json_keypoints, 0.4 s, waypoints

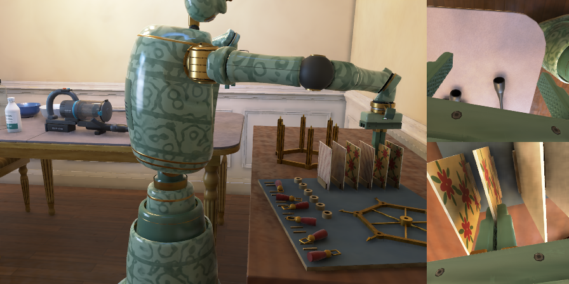R 598 -361 113, 0 0 -100, -99 16 0, 2. L 341 392 241, 1 0 -100, -50 -87 0, 110. Base. Camera -174 -1359 435, 23 94 -25, 97 -24 1
{"right": {"points": [598.5, -361.5, 232.6, 608.8, -363.0, 112.5, 587.5, -359.5, 112.6]}, "left": {"points": [340.4, 392.8, 361.0, 308.9, 335.8, 241.0, 373.7, 448.5, 241.0]}, "base": [0.0, 0.0, 0.000]}

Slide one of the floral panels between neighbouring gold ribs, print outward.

{"right": {"points": [597.8, -361.8, 254.1, 607.6, -363.2, 134.1, 587.5, -359.9, 134.1]}, "left": {"points": [340.2, 392.7, 361.1, 308.7, 335.8, 241.1, 373.5, 448.5, 241.1]}}
